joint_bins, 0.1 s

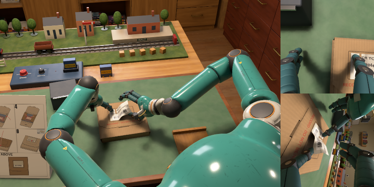R joints 94 66 -90 126 6 -65 100, 581 -121 83, 86 21 -46, 44 11 89, 64, tips 0 -41 145, 12 40 146, -12 40 146. L joints 103 30 -73 61 -105 66 -61, 677 -12 39, 33 -19 -92, -45 -89 2, 126, tips 0 75 145, 12 -74 147, -12 -74 147. Torso joints 413. Base. Camera -163 404 920, 60 -48 -65, -62 -78 0

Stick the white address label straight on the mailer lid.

128 128 128 128 128 128 128 131 128 128 128 128 128 128 128 128 128 129 128 128 128 128 129 128 234 128 128 128 128 128 128 128 128 128 128 128 128 128
